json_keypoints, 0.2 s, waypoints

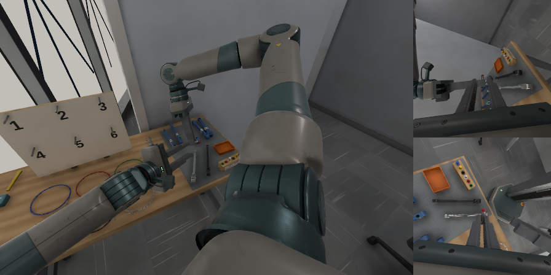R 388 -535 168, -34 17 -93, -30 91 28, 8. L 360 -455 200, -5 -96 -29, -41 28 -87, 28. Camera 94 -79 626, 35 -69 -63, -89 -45 0
{"right": {"points": [428.8, -556.1, 278.6, 392.4, -548.1, 163.7, 384.1, -522.8, 171.5]}, "left": {"points": [366.3, -340.7, 234.8, 350.5, -448.6, 179.3, 370.1, -462.3, 221.0]}}

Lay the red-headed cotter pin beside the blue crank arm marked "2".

{"right": {"points": [415.1, -647.2, 249.1, 395.6, -646.8, 130.2, 384.2, -630.8, 133.8]}, "left": {"points": [366.1, -331.1, 237.8, 349.8, -438.9, 182.3, 369.3, -452.6, 224.0]}}
